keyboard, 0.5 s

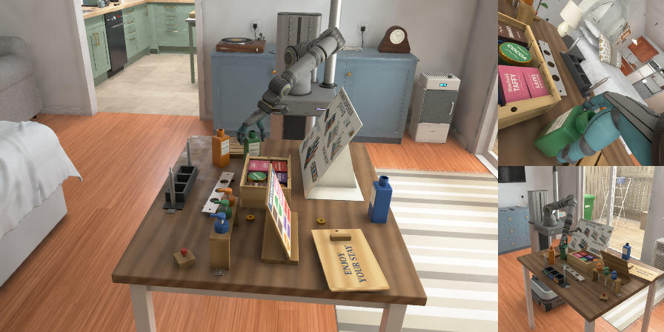R 19 584 1392, 0 100 0, -94 0 -34, 72, tips 12 -3 105, 18 82 106, 4 81 105. Base. Camera 692, 1 44 90, 100 -1 0

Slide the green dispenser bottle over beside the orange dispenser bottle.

> x17 thumb 0 7 0 index 0 -5 0 middle 0 -7 0
